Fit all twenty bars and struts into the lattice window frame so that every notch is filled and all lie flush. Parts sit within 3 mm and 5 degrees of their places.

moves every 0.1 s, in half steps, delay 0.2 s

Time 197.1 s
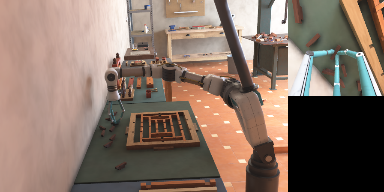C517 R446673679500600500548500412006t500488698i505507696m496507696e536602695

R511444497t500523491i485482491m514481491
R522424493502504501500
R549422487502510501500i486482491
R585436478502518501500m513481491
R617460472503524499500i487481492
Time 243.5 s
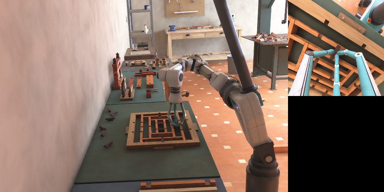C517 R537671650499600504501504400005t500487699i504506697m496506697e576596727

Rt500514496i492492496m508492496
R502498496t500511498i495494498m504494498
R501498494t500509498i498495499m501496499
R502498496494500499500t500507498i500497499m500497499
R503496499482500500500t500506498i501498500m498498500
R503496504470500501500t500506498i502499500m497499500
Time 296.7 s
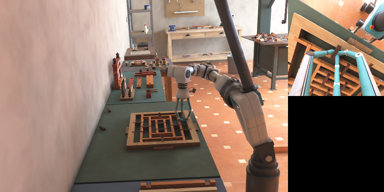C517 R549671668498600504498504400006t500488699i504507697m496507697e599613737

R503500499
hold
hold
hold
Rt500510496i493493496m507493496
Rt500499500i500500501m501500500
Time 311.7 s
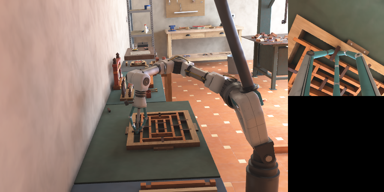C517 R480671635486599495499505600006t500488699i503507697m495507698e548594707

hold
R501498498
hold
hold
Rt500512496i489491495m511491495
Rt500499500i500500501m501500500
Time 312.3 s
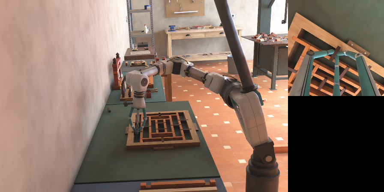C517 R480672635488599495497504600006t500488699i503507697m495507698e547595707

R502498501t500501500i499500500m501500500
R502498505t500501500i499500500m501500500
R503498504507500499500i499499499
R501498498522502496500
R500496491535502493500e454466432
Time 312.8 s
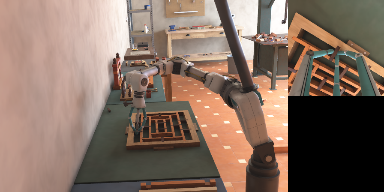C517 R480672636488599495497504600009t500485700i504508698m494507698e547595707

R499496488545502491500t500505498e445454409
R497494487547502492500t500506498e444460402
R497494487547504491500t500506498e445468396
R498496486547504491500t500507498
R500496487547504492500
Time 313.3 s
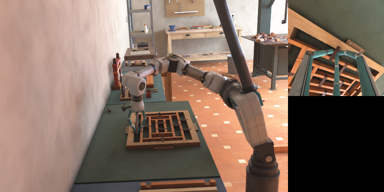C517 R480671636494597523498476597010t500484700i504507698m494507699e537587690

R501498489539502493500t500508498m501499499
R501496494t500509498
R501496498512500499500
R502498501504500500500t500509497m502498499
Rm502499499
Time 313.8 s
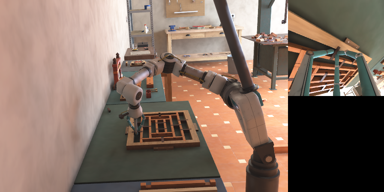C517 R480670635499589545498455589010t500485700i505508698m494508698e531584675

Rt500510497
Rt500506497i501501499m499500499
R502494501t500499498i511504500m490504500
Rt500497498i513504501m489503501
R503492499t500496499i511502501m490502501
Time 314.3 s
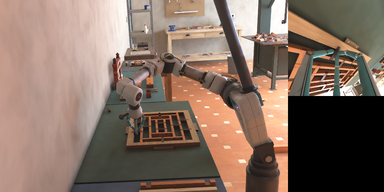C517 R480670635499589546497454589013t500485698i507509698m492509698e530584673

R502492496t500496500i505500501m496500501
R503482495t500496501i502499501
R503468495t500497502
R504452497
R503444499t500500501
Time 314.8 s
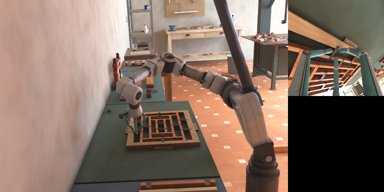C517 R480668635499589546498454589030t500478699i518511699m482511699e531583673

R501448498m499500500
R501458498
R501474498
hold
hold
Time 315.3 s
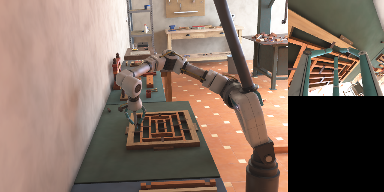C517 R480659635499589546498454589030t500478699i518511699m481511699e532580673

hold
hold
B500492500
B500478501
R503498504 B501462501
B502449501
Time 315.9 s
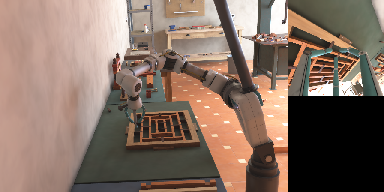C517 R480658637499588547497453588030t500478699i518511699m481511699e533579677

B502441501
B501440502
B501445502
B501455501
R502496487 B501467500
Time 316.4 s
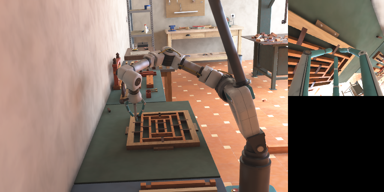C517 R479659668498589546497454589030t500478699i518511699m481511699e532579706

B500482500
hold
hold
hold
hold
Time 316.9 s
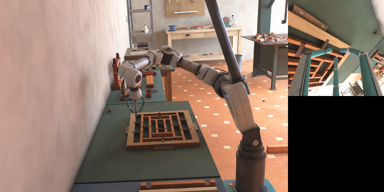C517 R479658676498589546497454589030t500478699i518511699m481511699e531579713

hold
hold
hold
hold
hold
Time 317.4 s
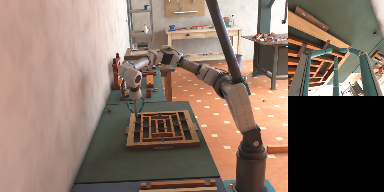C517 R479658676498589546497454589030t500478699i518511699m481511699e532579715

hold
R495498509498504504500t500499500i502501500m499501500
R487498520496510507500
R477496536491518513500
R467496546489522517500
R459496558486528520500
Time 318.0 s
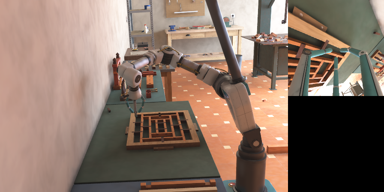C517 R478658677498589545499455589032t500478700i520511700m480511699e532579716

R455496567485532521500
R450496571484534523500
R448496575483536525500
R448496575481536524500
R448496575479538523500
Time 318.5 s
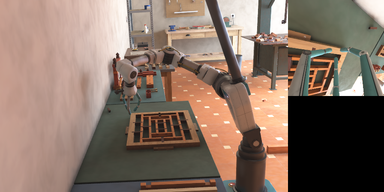C517 R468658690493593536526467591033t500477700i520512700m480512699e537582728

R449496577480536521500
R447496576480538521500e518518539
R448496575479538519500e516524535
R448496575479538519500e511526531
R448496575477538518500e506532528
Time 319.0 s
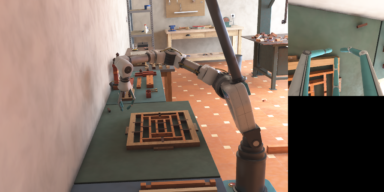C517 R458659704488596526551484585033t500477700i520512700m480512699e540586737

R448498575477538518500e505532525
R448496575478538516500e504528518
R450496576477538515500
R448496575477538515500
R450498576476538512500
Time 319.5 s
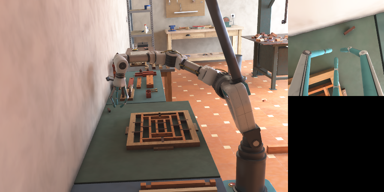C517 R446659719482597514573504568033t500477700i520512700m480512699e543590743

R449504573476536512500
R451508569477536511500
R458516560479532510500
R467526551483526507500
R478532534488518505500
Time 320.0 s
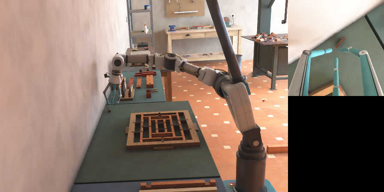C517 R435659734476597503588521544033t500477700i520512700m480512699e541596744

R487532520
R496522507
hold
hold
hold
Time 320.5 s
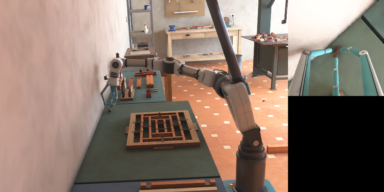C517 R429666741473596498592526530033t500477700i520512700m480512699e539602743

R504498497
hold
R505498498
hold
hold
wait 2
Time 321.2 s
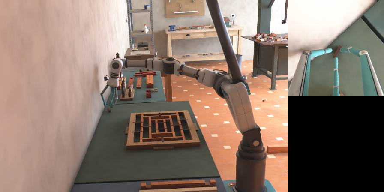C517 R429666742473596498592527530033t500477700i520512700m480512699e539602743

R507514499
R511530501
R511540501
R507536499
R504522497
hold
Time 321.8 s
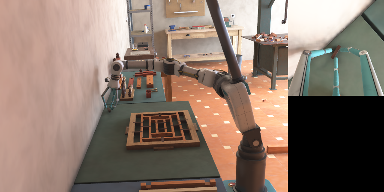C517 R430671742473596498592526530033t500477700i520512700m480512699e540605745

hold
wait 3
Rt500503500i498498500m502499500
Rt500508500i493496500m507496500
Rt500512500i490494500m510494500
Rt500510500i490494500m510494500
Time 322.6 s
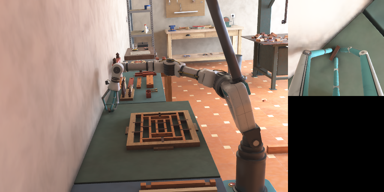C517 R430674742473596498592527530031t500479700i519511700m481511699e540606746

Rt500506498i492496497m507496497
Rt500514494i484490492m515490492
Rt500522490i476484487m524484487
hold
R504492497t500523491i480484489m520484490
